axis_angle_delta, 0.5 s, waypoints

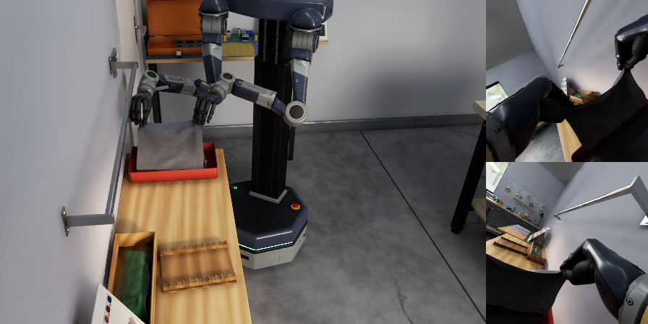R 656 -175 213, 62 37 -69, 66 23 72, 0, tips 13 40 125, 21 49 125, 3 48 127, -13 47 122, -27 49 109. L 549 -16 209, 72 1 -69, -68 -14 -72, 0, tips 15 -40 125, 20 -52 126, 3 -47 125, -12 -47 122, -28 -50 110. Base. Camera 1895 854 1057, -75 -38 -54, -46 89 1

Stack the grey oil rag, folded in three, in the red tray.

right position: -4.4 -3.0 -8.4; rotation: -0.35 0.94 -0.01 15.1; thumb: 0.4 1.7 -0.6; index: -0.1 -1.0 -0.4; middle: 0.1 -0.6 -0.3; little: 0.0 0.1 0.0
left position: -4.1 -2.8 -8.2; rotation: -0.21 0.98 0.03 15.1; thumb: 0.2 -1.8 -0.7; index: -0.1 1.1 -0.4; middle: 0.1 0.4 -0.2; ring: 0.0 -0.1 0.0; little: 0.0 0.0 0.0
base: 0.0 0.0 0.0
